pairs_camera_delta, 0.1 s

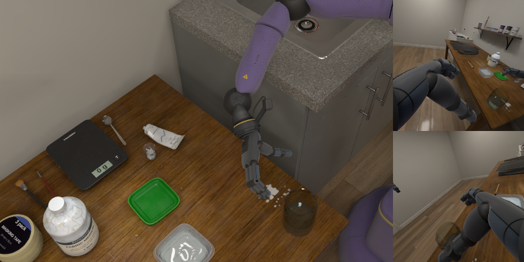R 191 101 1045, 77 63 7, -52 70 -49, 83, tips 16 -24 97, 26 105 98, 7 105 98. L 469 214 817, -48 -2 88, 71 -59 38, 83, tips 17 11 104, 26 -92 107, 7 -92 107. Camera 1078, -9 -61 -78

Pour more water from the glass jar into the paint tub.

R: position x=+0 y=+0 z=+0 thumb thumb_x=+0 thumb_y=+0 thumb_z=+0 index index_x=+0 index_y=+0 index_z=+0 middle middle_x=+0 middle_y=+0 middle_z=+0 | L: position x=+0 y=+0 z=+0 rotation rx=+0.0 ry=-0.1 rz=+0.0
